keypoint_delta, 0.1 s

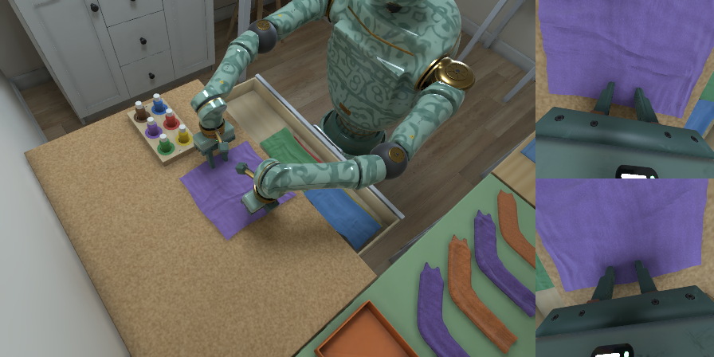R -60 837 569, 11 98 -14, -78 0 -62, 36. L 60 837 419, -11 98 14, 79 0 62, 36. Base. Camera 1636, 9 85 52, 99 -11 0

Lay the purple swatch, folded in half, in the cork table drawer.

R501506500 L500506500499500499499500499 B500500500
